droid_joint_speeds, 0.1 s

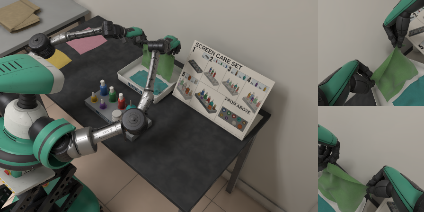R joints 126 41 -74 67 76 -61 17, 786 -228 204, 32 10 -94, 93 18 33, 0, tips 13 40 126, 21 51 126, 4 48 126, -12 47 121, -28 49 109. L joints 133 8 -88 59 70 -57 46, 765 -73 176, 31 -15 -94, -91 23 -34, 0, tips 15 -45 123, 21 -57 126, 4 -52 124, -13 -49 122, -28 -52 109. Torso joints 61. Base. Camera -159 -912 1124, 52 41 -75, 62 -78 1

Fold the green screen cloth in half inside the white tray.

[0.00, 0.00, 0.00, 0.00, 0.00, 0.00, 0.00, 1.00, 0.000, 0.000, 0.000, 0.000, 0.000, 0.000, 0.000, 0.000, 0.000, 0.000, 0.000, 0.000, 0.000, 0.000, 0.000, 0.00, 0.00, 0.00, 0.00, 0.00, 0.00, 0.00, 1.00, 0.000, 0.000, 0.000, 0.000, 0.000, 0.000, 0.000, 0.000, 0.000, 0.000, 0.000, 0.000, 0.000, 0.000, 0.000, 0.000, 0.000, 0.000, 0.00]
